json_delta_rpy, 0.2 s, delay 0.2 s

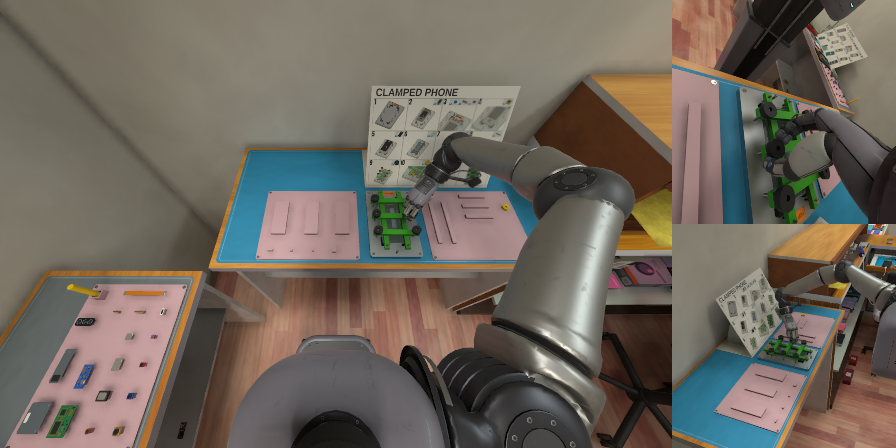R 487 -228 55, 1 0 -100, -66 75 0, 30, tips 13 18 104, 20 61 105, 6 61 105, -9 34 55. Base. Head 0 59. Camera 120 -1 602, 51 0 -86, 0 -100 0

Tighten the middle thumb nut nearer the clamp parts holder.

{"arm": {"grip": 0.33, "thumb": {"thumb_x": -0.1, "thumb_y": 4.1, "thumb_z": 0.0}, "index": {"index_x": 0.0, "index_y": -2.9, "index_z": 0.0}, "middle": {"middle_x": 0.0, "middle_y": -4.0, "middle_z": 0.0}}}
